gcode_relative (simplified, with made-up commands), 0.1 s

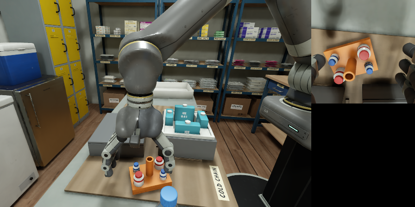R 643 166 97, 2 2 -100, 99 -10 2, 131, tips 0 -79 176, 30 75 178, 0 75 178, -30 74 178. Base. Camera 620 499 418, -4 -92 -39, -100 4 2

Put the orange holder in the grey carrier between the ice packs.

G91 G1 X-1.2 Y-1.0 Z1.3 A-0.1 B-0.2 C0.5 S114.5
M100 (thumb) 0.0 1.4 0.1
M100 (index) 0.0 -3.2 0.0
M100 (middle) 0.0 -2.7 0.1
M100 (ring) 0.0 -3.3 0.0
